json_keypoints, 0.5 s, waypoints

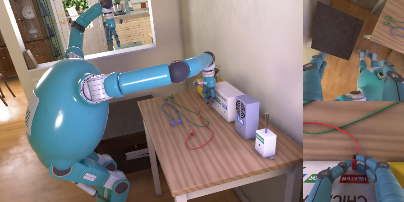R 636 -279 49, 2 -1 -100, 25 97 -1, 8, tips 0 -11 144, 12 14 146, -12 14 146. L 357 256 356, 0 0 -100, 0 -100 0, 126, tips 0 75 145, 12 -74 147, -12 -74 147. Base. Camera -169 -1236 665, 39 82 -42, 86 -49 -13
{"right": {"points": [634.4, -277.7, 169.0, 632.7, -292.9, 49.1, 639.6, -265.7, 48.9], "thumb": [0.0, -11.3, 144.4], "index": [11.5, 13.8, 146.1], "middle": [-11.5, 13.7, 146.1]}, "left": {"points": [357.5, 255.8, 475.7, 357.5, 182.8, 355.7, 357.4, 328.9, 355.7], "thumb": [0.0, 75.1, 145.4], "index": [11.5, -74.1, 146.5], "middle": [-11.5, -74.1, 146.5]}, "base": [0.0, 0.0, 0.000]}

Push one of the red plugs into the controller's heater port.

{"right": {"points": [634.2, -277.7, 168.6, 630.4, -300.6, 48.9, 641.2, -258.1, 48.5], "thumb": [0.0, -20.1, 144.4], "index": [11.5, 20.3, 146.1], "middle": [-11.5, 20.2, 146.1]}, "left": {"points": [357.3, 255.8, 475.8, 357.4, 182.7, 355.8, 357.3, 328.8, 355.8]}, "base": [-0.1, 0.0, 0.000]}
